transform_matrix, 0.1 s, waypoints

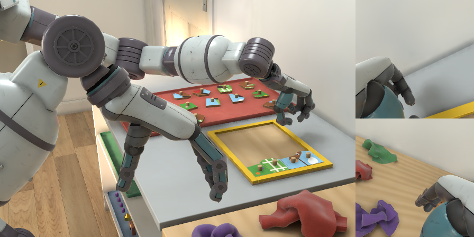R 681 -397 263, 0 0 -100, 100 0 0, 119, tips 21 -14 152, 30 130 154, 6 130 155. L 947 294 50, 4 2 -100, -81 -59 -4, 9, tips 24 -37 133, 26 -79 136, 9 -55 93. Base. Camera 787 -1025 654, -13 90 -41, 99 12 -4
right matrix: 0.000 1.000 0.000 0.681 1.000 0.000 0.002 -0.397 0.002 0.000 -1.000 0.263; gripper: 0.119; thumb: 0.021 -0.014 0.152; index: 0.030 0.130 0.154; middle: 0.006 0.130 0.155
left matrix: 0.588 -0.808 0.038 0.947 -0.809 -0.588 0.015 0.294 0.010 -0.040 -0.999 0.050; gripper: 0.009; thumb: 0.024 -0.037 0.133; index: 0.026 -0.079 0.136; middle: 0.009 -0.055 0.093
base: 0.000 0.000 0.000

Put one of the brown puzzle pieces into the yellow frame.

right matrix: 0.001 1.000 -0.001 0.681 1.000 -0.001 0.001 -0.397 0.001 -0.001 -1.000 0.263
left matrix: 0.753 -0.658 0.028 0.936 -0.659 -0.752 0.030 0.354 0.001 -0.041 -0.999 0.050; gripper: 0.010; thumb: 0.024 -0.036 0.133; index: 0.026 -0.080 0.135
